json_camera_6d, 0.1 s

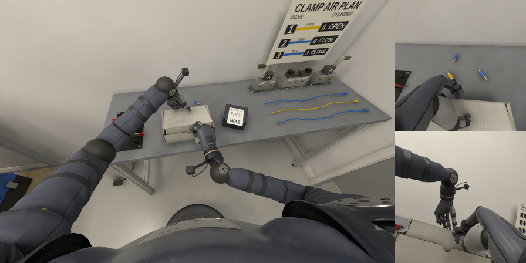R -18 -10 582, -45 -27 85, 4 -96 -28, 0, tips 14 43 123, 24 48 125, 5 51 125, -10 41 61, -21 40 55. L -60 -128 696, 53 48 70, 54 45 -72, 43, tips 17 -18 124, 24 -76 125, 7 -76 126, -10 -41 66, -21 -39 59. Camera 1435, 0 -58 -81
{"right": {"position": [-0.018, -0.010, 0.582], "rotation": [-0.892, 0.093, -0.443, 0.039, -0.959, -0.280], "gripper": 0.000, "thumb": [0.014, 0.043, 0.123], "index": [0.024, 0.048, 0.125], "middle": [0.005, 0.051, 0.125], "ring": [-0.010, 0.041, 0.061], "little": [-0.021, 0.040, 0.055]}, "left": {"position": [-0.060, -0.128, 0.696], "rotation": [0.659, -0.752, 0.021, 0.535, 0.449, -0.716], "gripper": 0.043, "thumb": [0.017, -0.018, 0.124], "index": [0.024, -0.076, 0.125], "middle": [0.007, -0.076, 0.126], "ring": [-0.010, -0.041, 0.066], "little": [-0.021, -0.039, 0.059]}}

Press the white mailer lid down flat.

{"right": {"position": [0.002, -0.021, 0.567], "rotation": [-0.892, 0.093, -0.443, 0.039, -0.959, -0.281], "gripper": 0.000, "thumb": [0.014, 0.045, 0.123], "index": [0.025, 0.050, 0.125], "middle": [0.005, 0.050, 0.124], "ring": [-0.010, 0.041, 0.061], "little": [-0.021, 0.040, 0.056]}, "left": {"position": [-0.059, -0.121, 0.701], "rotation": [0.688, -0.726, -0.019, 0.542, 0.531, -0.652], "gripper": 0.044, "thumb": [0.011, -0.017, 0.124], "index": [0.023, -0.076, 0.126], "middle": [0.007, -0.076, 0.125], "ring": [-0.010, -0.041, 0.065], "little": [-0.021, -0.039, 0.059]}}
